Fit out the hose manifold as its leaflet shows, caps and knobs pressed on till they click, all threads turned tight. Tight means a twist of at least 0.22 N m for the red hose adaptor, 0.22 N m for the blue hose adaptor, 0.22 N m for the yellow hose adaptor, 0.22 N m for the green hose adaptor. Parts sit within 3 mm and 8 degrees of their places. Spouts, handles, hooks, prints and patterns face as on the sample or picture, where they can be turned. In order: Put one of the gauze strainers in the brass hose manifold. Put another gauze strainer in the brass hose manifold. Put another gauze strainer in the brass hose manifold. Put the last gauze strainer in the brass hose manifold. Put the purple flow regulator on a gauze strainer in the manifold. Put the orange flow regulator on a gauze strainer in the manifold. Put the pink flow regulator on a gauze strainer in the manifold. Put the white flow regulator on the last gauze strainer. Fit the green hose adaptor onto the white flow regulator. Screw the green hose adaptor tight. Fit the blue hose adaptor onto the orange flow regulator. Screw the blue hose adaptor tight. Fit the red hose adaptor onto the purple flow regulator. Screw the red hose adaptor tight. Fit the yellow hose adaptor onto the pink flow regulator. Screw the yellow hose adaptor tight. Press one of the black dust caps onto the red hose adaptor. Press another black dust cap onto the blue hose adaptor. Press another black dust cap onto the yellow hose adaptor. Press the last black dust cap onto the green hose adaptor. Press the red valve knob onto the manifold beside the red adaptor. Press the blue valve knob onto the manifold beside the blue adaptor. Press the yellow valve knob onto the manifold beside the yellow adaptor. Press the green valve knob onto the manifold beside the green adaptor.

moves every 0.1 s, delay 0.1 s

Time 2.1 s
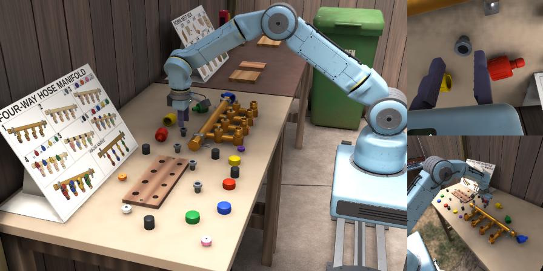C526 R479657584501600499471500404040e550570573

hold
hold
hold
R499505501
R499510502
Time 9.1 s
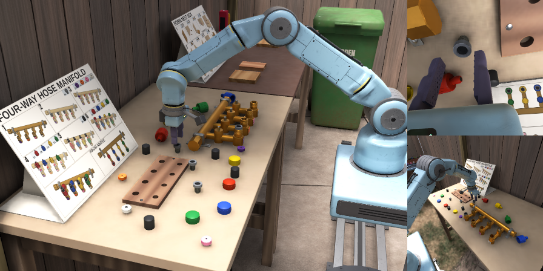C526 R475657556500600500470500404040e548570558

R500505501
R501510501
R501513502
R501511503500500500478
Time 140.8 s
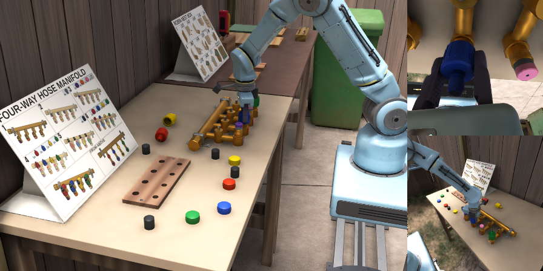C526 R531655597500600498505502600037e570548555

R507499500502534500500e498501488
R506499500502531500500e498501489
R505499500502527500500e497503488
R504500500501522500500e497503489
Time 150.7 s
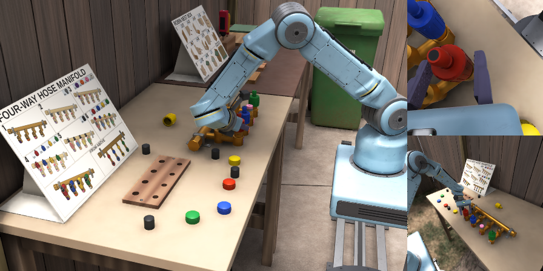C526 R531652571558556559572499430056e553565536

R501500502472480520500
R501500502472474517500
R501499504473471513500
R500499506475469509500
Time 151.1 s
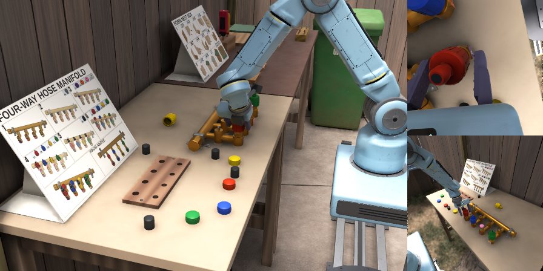C526 R531653572522589541591496459056e570547553

R499499507478469506500
R500499507481469503500
R499499508483469501500
R498500508485468499500
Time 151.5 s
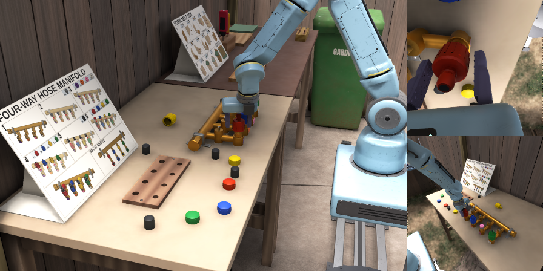C526 R532652575502599516600497506056e583541566

R497500509489463499500
R496501509492459499500
R494501509496456500500
R493501508498457500500
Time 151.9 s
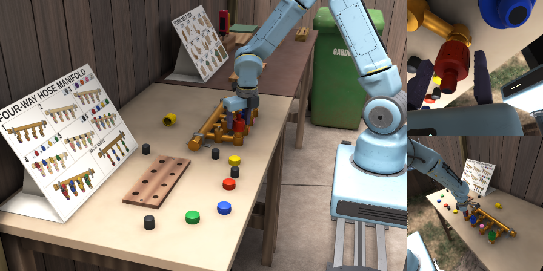C526 R530652578500600502585499553056e586542580

R494500505500466500500
R496500503500478500500
R498500501500490500500
R499500501
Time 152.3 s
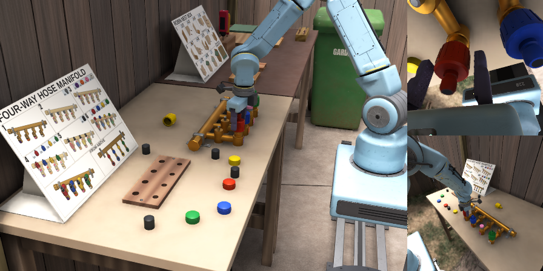C526 R528652580500600500547500589056e586545587

R500500500500500500500
R500500500
R500501500500500500491
R499502497
R499502494500500500474
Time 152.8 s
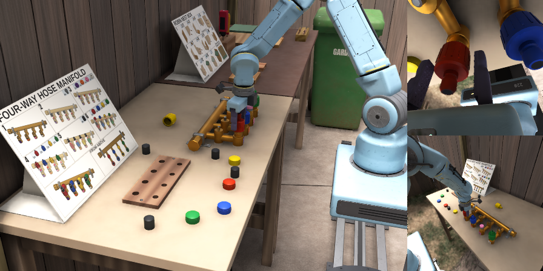C526 R528652580500600500546500589056e586545587

R499501494
R500501498
R500501500
hold
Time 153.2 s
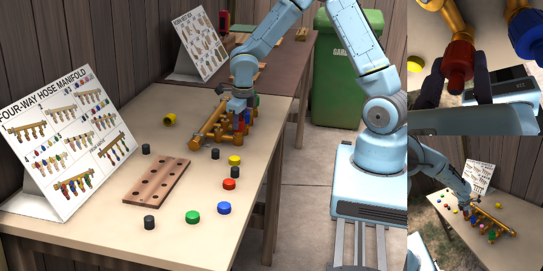C526 R527653578500600500546500589037e585545586

hold
R502501499500511499490
R503501498500523499500
R505501496500536500500
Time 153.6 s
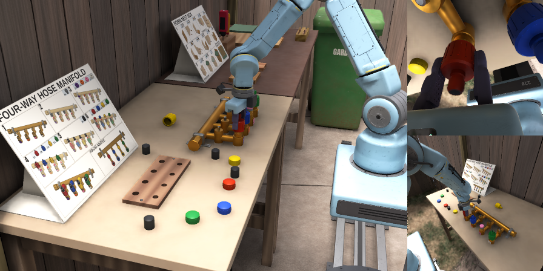C526 R527653578500600500556500583036e585545586

R505501495500546500500
R504501493499552499500
R503501492499555499500
R501501492499556500500
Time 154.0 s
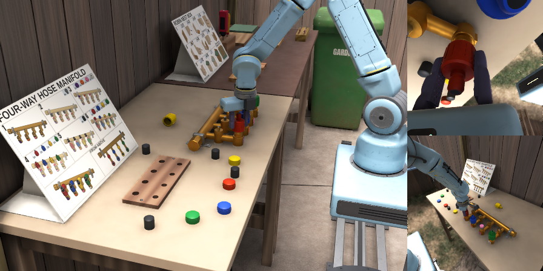C526 R529653575500600500596500528036e585543578

R500501491499556500500
R498501492499556500500
R497501493499556500500
R495501494499557500500
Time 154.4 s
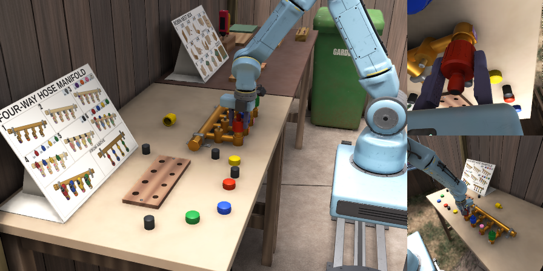C526 R528653572500600500585500447036e583541570

R494501495499558500500
R493501497499559500500
R492501499499559500500
R492501501500559500500
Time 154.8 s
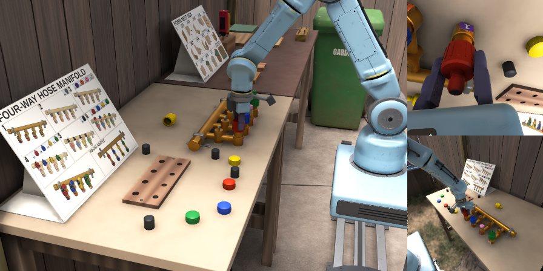C526 R525653570500600500514500401036e580542562

R492501503500558501500
R493501505499559501500
R494501506500560501500
R496501508500559501500
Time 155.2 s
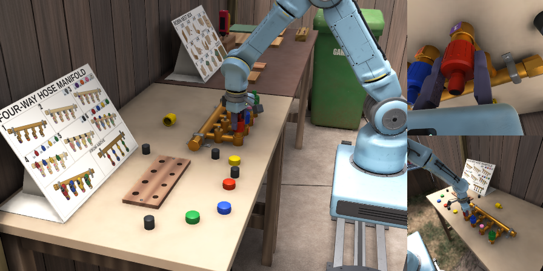C526 R522653570500600500441500420036e576543555

R497501509500559501500
R499501510500559501500
R501501510500558501500
R503501510500558501500
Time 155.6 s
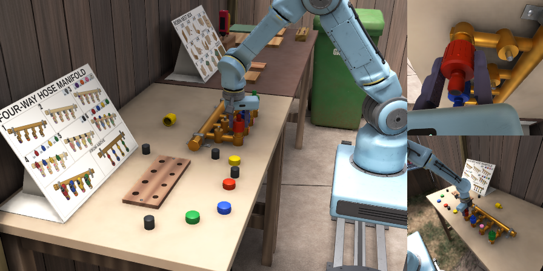C526 R520653574501600500400501495036e572546548

R505501509500558502500
R507501508501559502500
R508501507501559501500
R509501506501558501500
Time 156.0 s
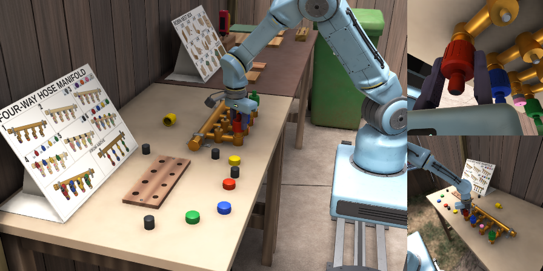C526 R522653577501600499433501574036e569548541

R510501504501558501500
R510500502502555501500
R509500501502551501500
R508500500502542501500
